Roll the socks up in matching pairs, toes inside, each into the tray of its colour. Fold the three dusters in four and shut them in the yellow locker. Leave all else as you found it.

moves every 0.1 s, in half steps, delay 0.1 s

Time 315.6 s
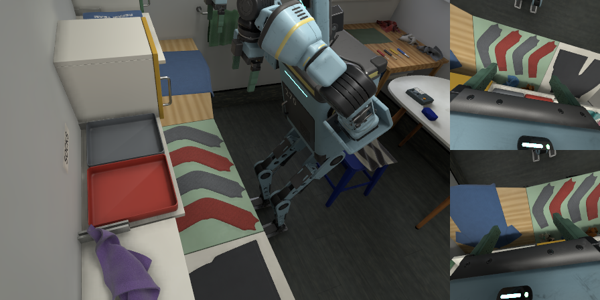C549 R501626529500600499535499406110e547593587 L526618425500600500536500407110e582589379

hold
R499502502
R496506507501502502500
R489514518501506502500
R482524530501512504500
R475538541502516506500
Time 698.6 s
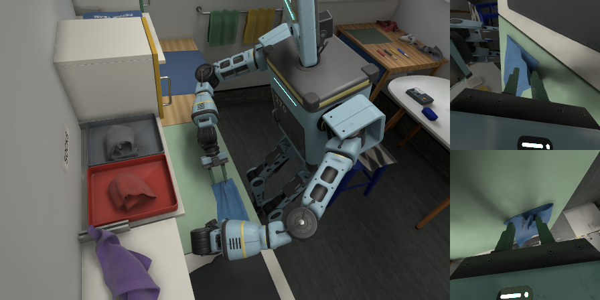C549 R521749417533575443593487535046e498685523 L527745364544569557430566474025e575681339

R488498495497500505500 L479482485499500502500
R487498498497502505500 L481480487497498505503
R485488500500510506500 L483476491494494514500
R483476505500518506500 L485472490490488522504
R482460516498522507500 L487462491487486527500e553468455
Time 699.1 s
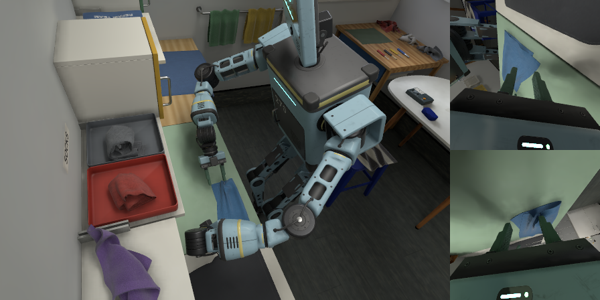C549 R517748416527576441594492532056e497684524 L521740361539573556427561470033e574678338

R478446525498522507500 L488452493488484529503
R476434530498522507500 L488444495488484529500
R476434532498522507500 L490444495489486526500
R485458521499514504500e495480526 L495464497494492514500
hold
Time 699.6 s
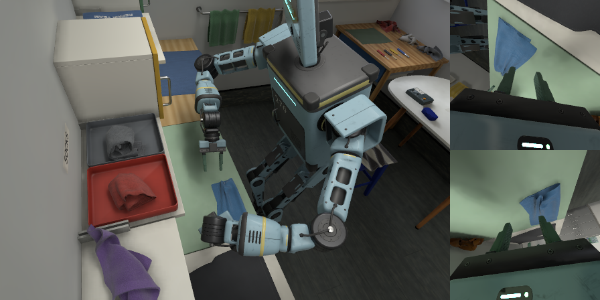C549 R511733423509576435599499512056e496679535 L518727359510586549419536453040e588670327

R500500500 L498502501500500500500
hold
R504500499502498501493
R518510490509490503500
R532518482518482505492
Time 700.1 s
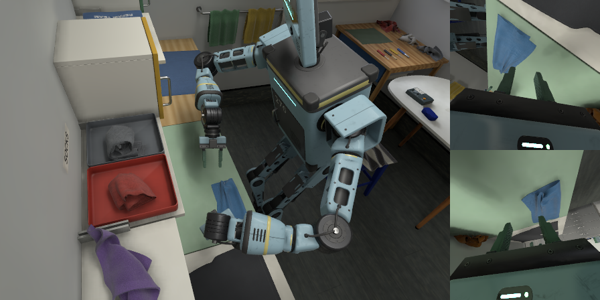C549 R510731424507576436599500510049e495677535 L518726359508587549419534452040e590669327

R536524479523478506500 L499500498
R534528482525476505493
R531530486525478505500
R528530490522480504500
R522534491513486502500
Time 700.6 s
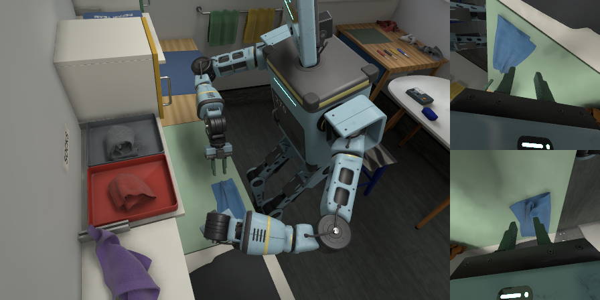C549 R519737419514588454595501530034e493675519 L518726359508587549419534452040e589669327

R518536490
R514540492
R512538492
R507524496
hold
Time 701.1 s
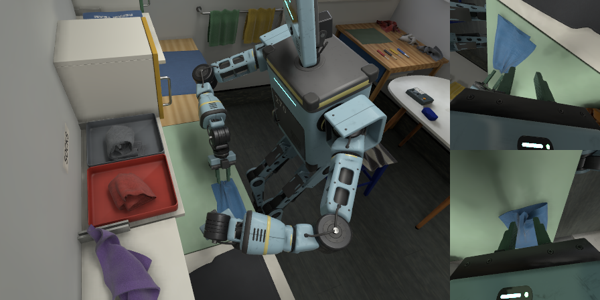C549 R524747417515591461593500536034e496679512 L518725359508587549419534452040e589669327

hold
hold
R500500500
R500502500
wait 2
R500502500
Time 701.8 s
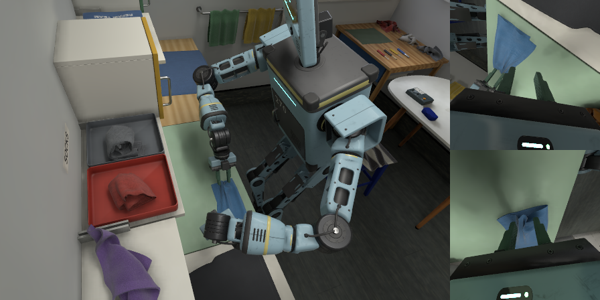C549 R524749416515591460593500536034e496680511 L518726359508587549419534452040e589669327

hold
hold
R500502500
R498502499500500500508
R495502497
R493500496500500500516
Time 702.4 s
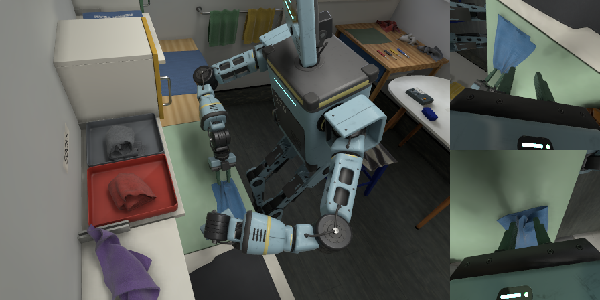C549 R524749416515591460593500536034e496680511 L518726359508587549419534452040e589669327

R491500497
R491502498500500500524
R491502498
R493502496500500500508
R491500497
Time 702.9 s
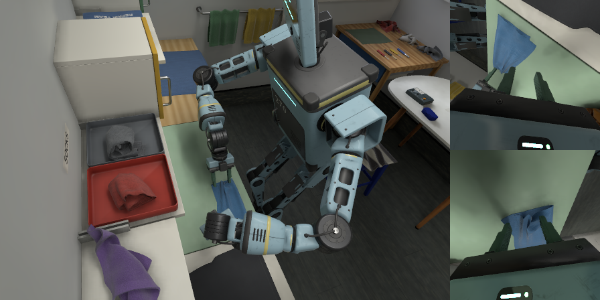C549 R522750416515591461593500536058e496680511 L518726359508587549419534452040e589669327

R491500497500500500508
R491502497
R495502497
hold
hold
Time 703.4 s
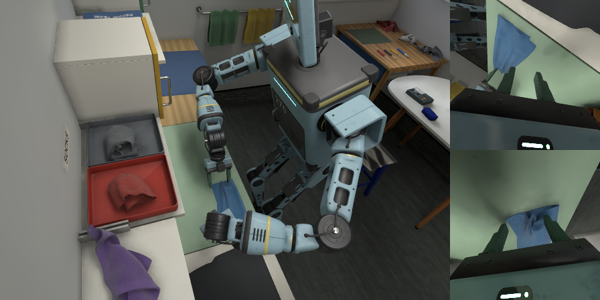C549 R520750415515591461593500536074e496680510 L518726359508587549419534452040e589669327

R507498502500502500480
R514496506500502500460
R517496508
R514498506
R512502505
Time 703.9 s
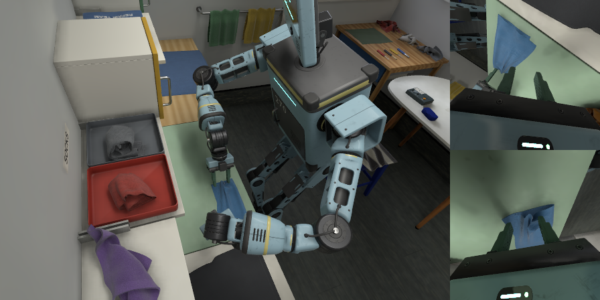C549 R522749416515591460594500535045e496680511 L518725359508587549419534452040e589669327

R509506503
R505508503
R502506501
R500506500
R500506500
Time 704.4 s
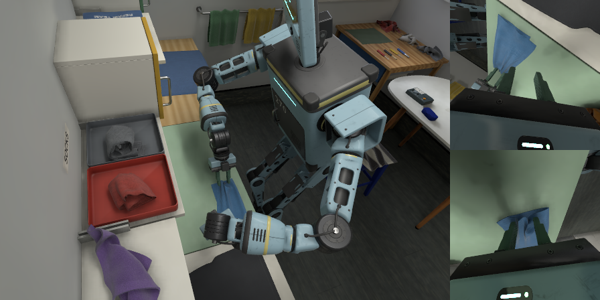C549 R524750417515591460594500535034e497681512 L518726359508587549419534452040e589669327

R500504500
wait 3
R500502500
hold
hold
R500502500
hold
hold
R500502500
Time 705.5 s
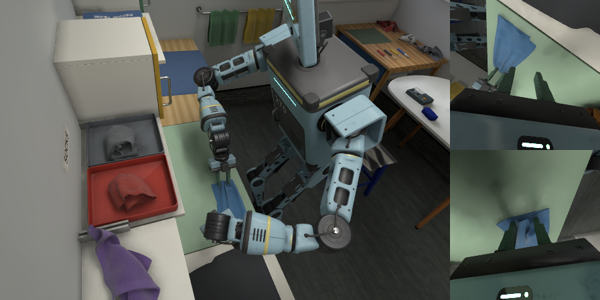C549 R524752417515591460594500535034e497682512 L518725359508587549419534452040e589669327

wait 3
R500504500
hold
hold
R498502499500500500508
R495502497
R491504497500500500514
R491504497
R491502497501500502508
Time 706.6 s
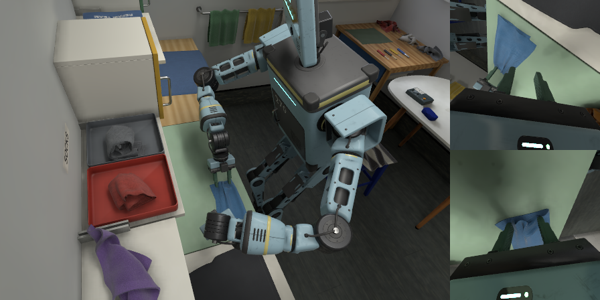C549 R523752416515590460594500535050e497682511 L518725359508587549419534452040e589669327

R489502497
R489504497500500500508
R489502497
R493502498
hold
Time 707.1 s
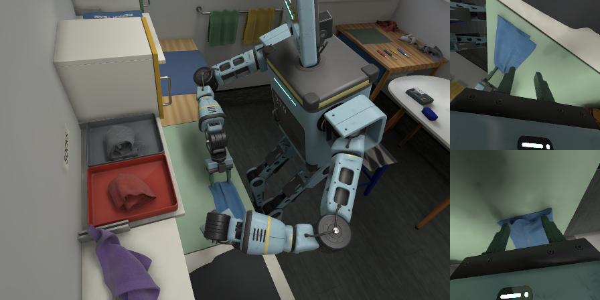C549 R521752415515591460594500535066e497682511 L518725359508587549419534452040e589669327

hold
hold
R496502499500500500508
R493502498
R491504497
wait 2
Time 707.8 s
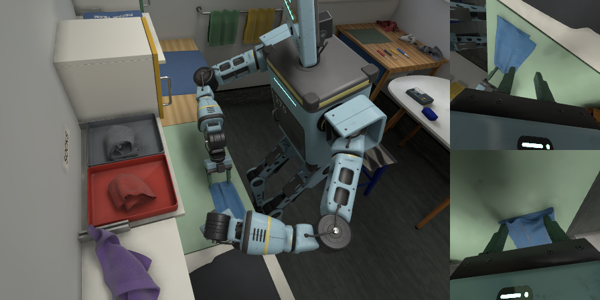C549 R520752415515590460594500535073e497681511 L518725359508587549419534452040e589669327

hold
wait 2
R500494500 L498502501499490502503
R500484500 L494504502497482505505
R500476500 L494506500496478507500
R498476501500502500497 L492506500496478507503
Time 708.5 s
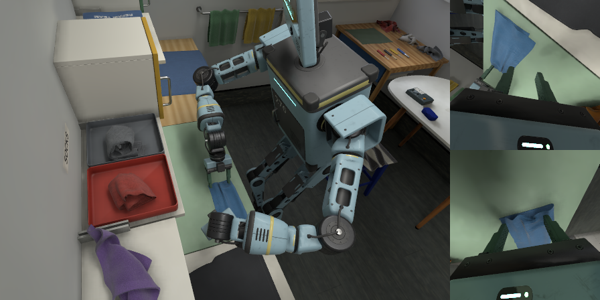C549 R520749415515591460594500535074e496681511 L517726359502588548423531445045e591669326

R498476501496506499500 L488506501497474509500
R497476503491510498497 L484506503495468510503
R496476507491512498500 L480506504495466510500
R494476514491512498497 L475506501495466510500e515494495
R491474519489512499500 L471508500495466512500
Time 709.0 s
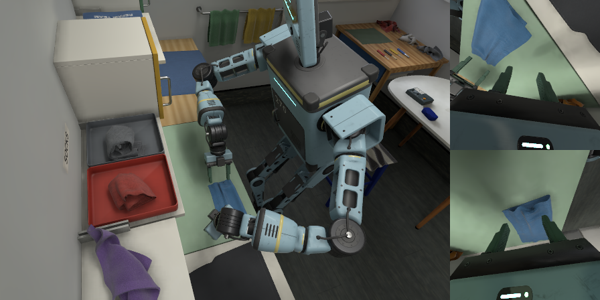C549 R519743416512588454596501528065e495679515 L513728359481589541439522424051e598670324

R488474522489512499496 L467508501493466512505
R486476529491512498500 L465508502493466511500
R486476536491512498497 L461506501495466510503
R483474541489514497500 L456508500495466512500
R480474544489514497497 L452508500493466512503
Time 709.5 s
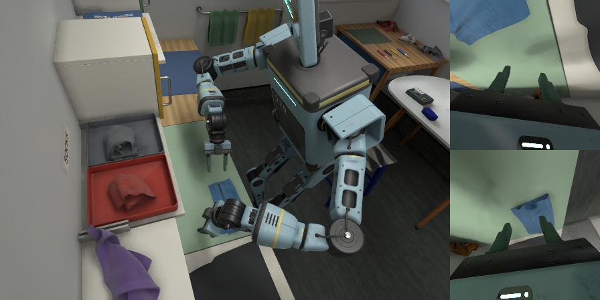C549 R515736424507583445599502516058e495678528 L503730359461588526465512407059e598670325

R479474548491512498500e507484567 L448506501493466512500
R478474552491512498497e510480570 L446508501495466510500
R475474555489512499500e516480576 L444508500495464510500
R473474562489512499496 L440508501495464512505
R472472567489512499500 L436506502493466512500
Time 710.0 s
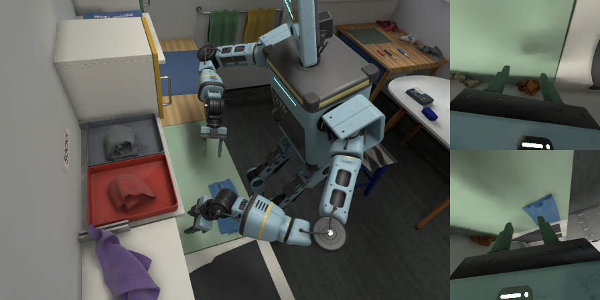C549 R509729437501578437600502504052e498675548 L490732359448585508493505400062e590675329

R472472569491512498497 L434508501493466512503
R469472572491512498500 L430508502495464512500e442522542
R470474567489512499500 L435508500495468510500
R481484541 L460504499495480506500
R494496514 L487504500
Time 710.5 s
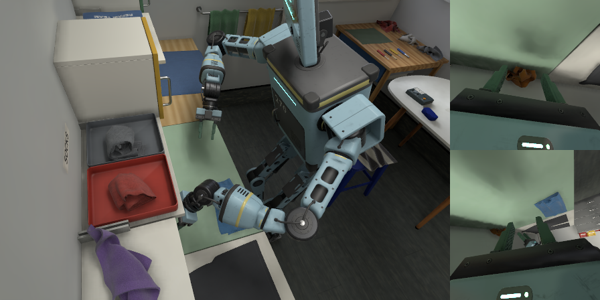C549 R500721457494571430600500492045e508667571 L470734360439578484526500403070e576682339

hold
hold
L482512497499502504503
L463522494498502507500
L457528494498500507500
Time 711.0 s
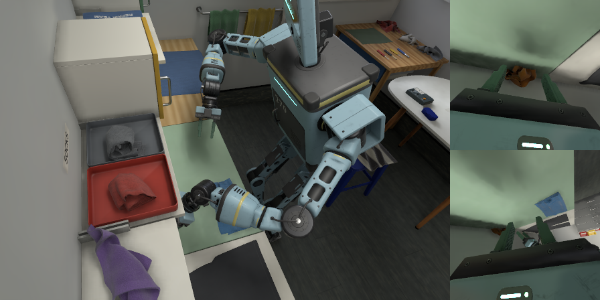C549 R500721458494571430600500492045e509666572 L468735359438577483527500404073e573683341

L457526494498500507500
L458526492498500509500
L460524493498500509500
L476516497499500504503
hold
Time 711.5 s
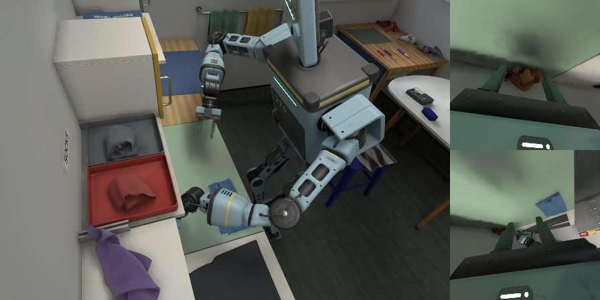C549 R500721458494571430600500492045e509666572 L456743357433572482527500404073e566687350

hold
hold
hold
hold
B504500500
B515500500
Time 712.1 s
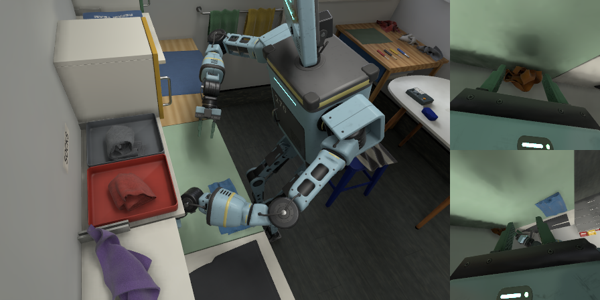C549 R500721458494571430600500492045e509666572 L456743357433572482527500404076e566687350

B525500500
B527500500
B517500500
hold
hold
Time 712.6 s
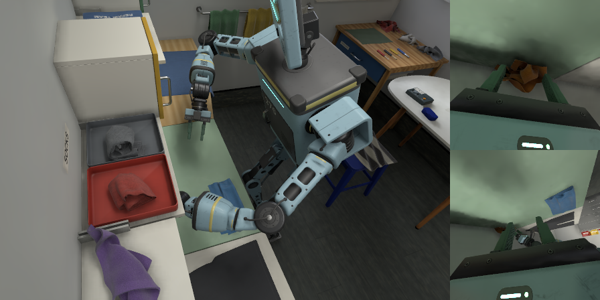C549 R489722453495571430600500492045e500666569 L445744353433572482527500404076e556687347

hold
hold
hold
hold
hold
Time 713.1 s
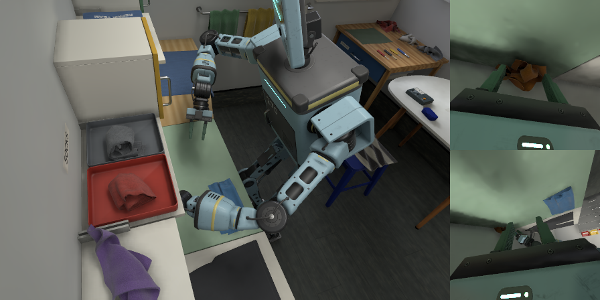C549 R490721454494571430600500492045e500666569 L446743354433572482527500404076e557687347

L491506490499500502491
L480512481499500502482
L475514480499500504500
L474510483499500504497
L468512482
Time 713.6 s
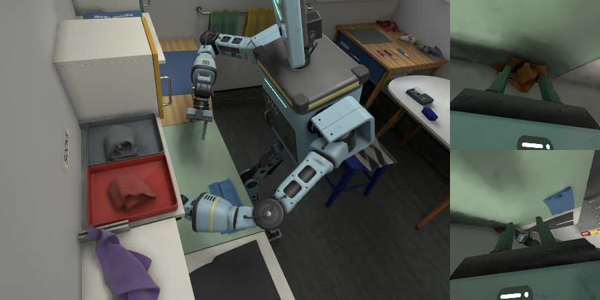C549 R490721454494571430600500492045e500666569 L442745350431570481526500404057e554688349

L462512484
L465510487
L474508489498498501500
L486502494498498501497
L498502499500500500508
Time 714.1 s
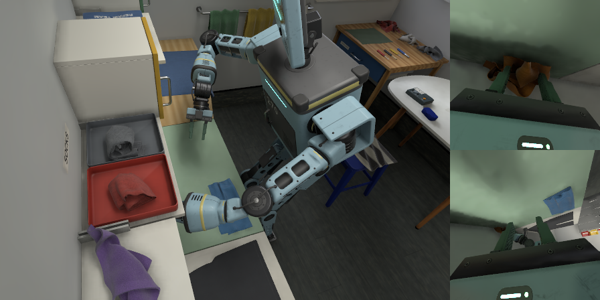C549 R490721454494571430600500492045e500666569 L434748346431569480527500404054e545686359

hold
L501500498500500500490
hold
L500500500
L500500500500500500497
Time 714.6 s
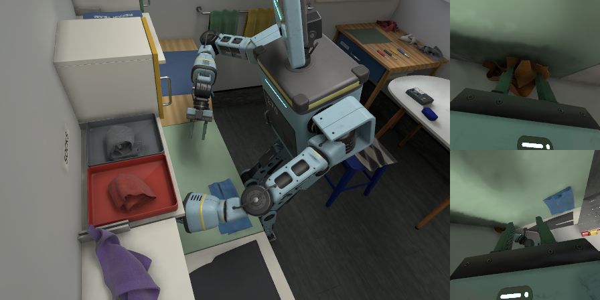C549 R490721454494571430600500492045e500666569 L434748346431569480527500404045e545686359

hold
hold
L500500500500500500490
hold
hold
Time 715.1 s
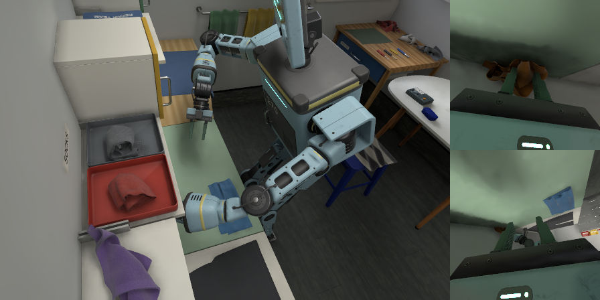C549 R490721454494571430600500492045e500666569 L434748346431569480527500404032e545686359

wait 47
L500500500500500500490
L500500500500500500490
L500500500500500500490
L500500500500500500496
L500500500500500500492
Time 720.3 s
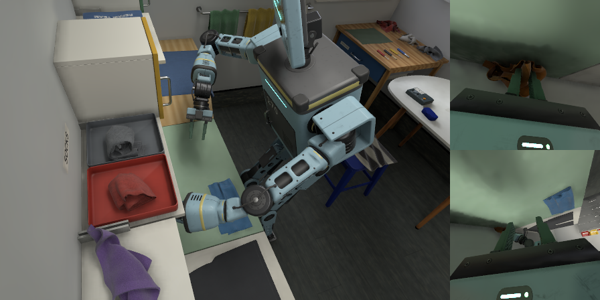C549 R490721454494571430600500492045e500666569 L434748346431569480527500404017e545686359

hold
hold
hold
L500500500500500500494
L500500500500500500494
hold
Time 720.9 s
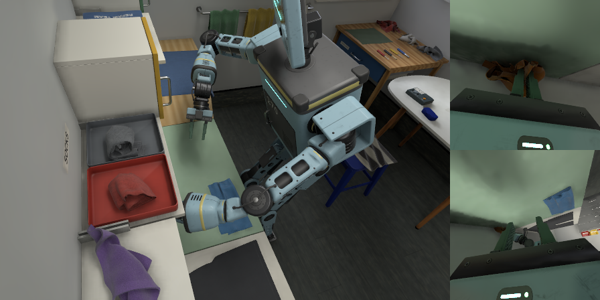C549 R490721454494571430600500492045e500666569 L434748346431569480527500404007e545686359

hold
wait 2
R500500500498500501503 L524496512500502500500
R502500499496500501500 L551492524
R503498497496500499500 L565486529500504500500e564514435
R503498497496498499500 L568478534e561506440
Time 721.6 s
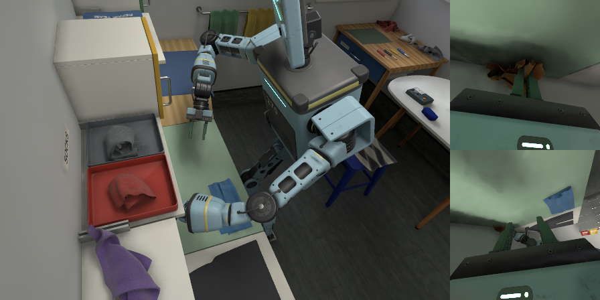C549 R491721454494570429600500492048e500666569 L439747349431570481526500403007e551688353

R501498498494498502500 L570476538502504499500
R502498499494500500500 L566476539502506499500
R504498499492500500500 L566470539500508500500
R503498497490500501503 L564466539500510500500
R505496494490498501500 L561462543502514499500
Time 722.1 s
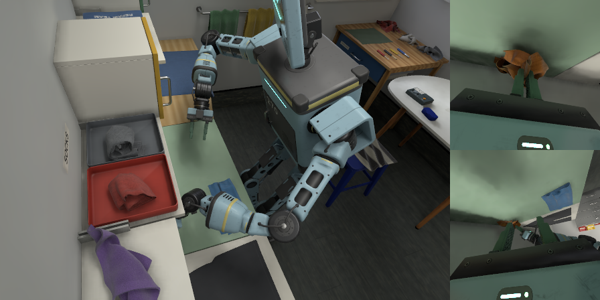C549 R491720453495566425600500493048e502666570 L458740359430569485521500402007e567689340

R505496496489498499500 L562456546501514498500e534480467
R507498496487498500500 L560454547499514498500e529476471
R507498496488498501500 L556450548499514498500
R505496496488498501500 L551446545499514498500
R505496496487498500500 L547444545501514498500
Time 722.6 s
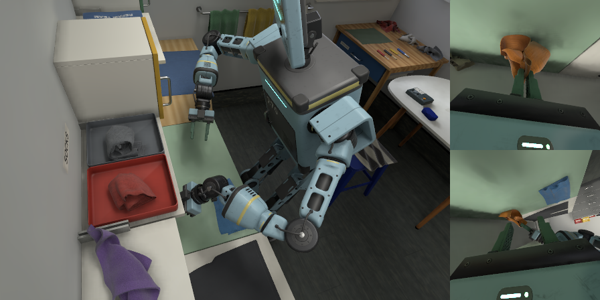C549 R493719452496557418600500495051e504667572 L474728371429570494509500400007e576685331

R507496496487498500500 L542442544502518499500
R507496496488500501500 L540442544500522500500
R505496496488500501500 L536438544500524500500
R505498496487498500500 L531436543501526502500e503462482
R505498496487498500500 L530434543501526502500
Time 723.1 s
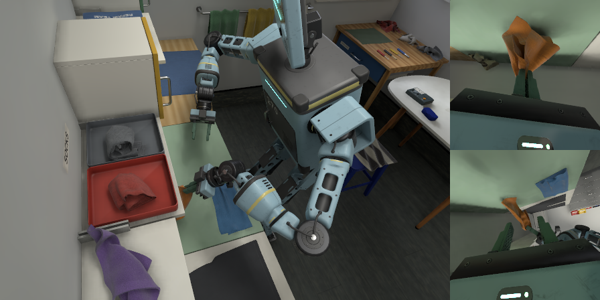C549 R495718451497547412600500496051e505669573 L486712384429570507491500400003e580678327

R505496494488498501500 L529434541500526500500
R505496496490498501500 L526434540500526500500
R505496496487498500500 L523434537501526502500
R505496496487498500500 L523434535501524502500
R505496496488498501500 L520436534502524501500
